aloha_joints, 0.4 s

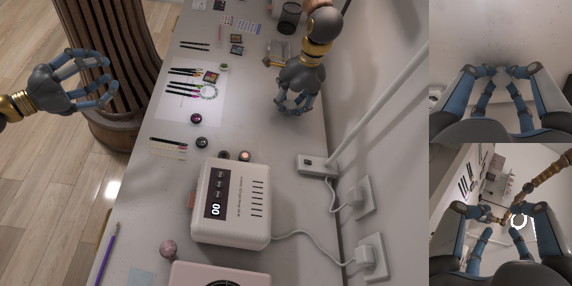R joints 85 48 -105 85 141 -78 -81, 544 -231 928, 0 100 0, 41 0 91, 64, tips 0 -42 179, 42 0 179, 0 42 179, -42 0 179. L joints 25 67 -91 51 72 -74 21, 843 225 785, 1 0 -100, -99 12 -1, 37, tips 0 30 179, 25 -1 179, 1 -27 181, -32 0 179. Torso joints 392. Camera 1131 -360 1442, -40 38 -84, 61 79 7
[0.437, 1.165, -1.587, 0.882, 1.255, -1.295, 0.369, 0.19, 0.000, 0.030, 0.179, 0.025, -0.001, 0.179, 0.001, -0.027, 0.181, -0.032, 0.000, 0.179, 1.481, 0.841, -1.838, 1.485, 2.460, -1.370, -1.411, 0.33, 0.000, -0.042, 0.179, 0.042, 0.000, 0.179, 0.000, 0.042, 0.179, -0.042, 0.000, 0.179, 0.392]

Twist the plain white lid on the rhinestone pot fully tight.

[0.437, 1.164, -1.587, 0.881, 1.255, -1.293, 0.369, 0.11, 0.001, 0.017, 0.173, 0.006, -0.002, 0.169, 0.005, -0.004, 0.169, -0.024, 0.001, 0.176, 1.479, 0.840, -1.837, 1.485, 2.459, -1.368, -1.410, 0.33, 0.000, -0.042, 0.179, 0.042, 0.000, 0.179, 0.000, 0.042, 0.179, -0.042, 0.000, 0.179, 0.392]
